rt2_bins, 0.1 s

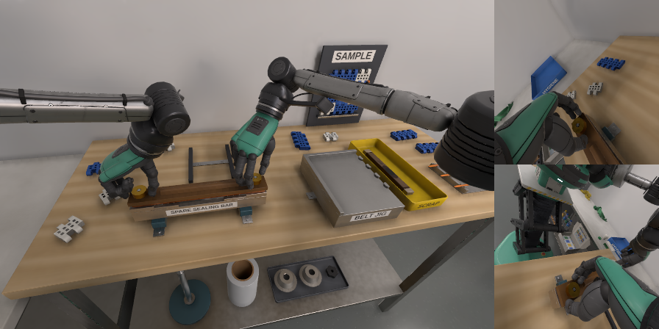R 516 -121 949, -1 0 -100, -64 77 1, 39, tips 15 20 124, 23 74 126, 6 73 125, -10 40 66, -21 39 60. L 518 130 944, 1 -1 -100, -20 -98 1, 38, tips 15 -20 124, 24 -73 125, 7 -73 125, -10 -40 66, -21 -40 59. Base. Head -12 31. Camera 150 -18 1293, 75 -17 -63, -20 -98 3

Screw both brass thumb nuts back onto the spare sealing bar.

0 128 128 128 129 130 134 153 128 128 128 128 128 128 128 128 128 128 128 128 128 128 128 128 127 129 127 128 133 153 128 128 128 128 128 128 128 128 128 128 128 128 128 128 128 128 128 128 128 128
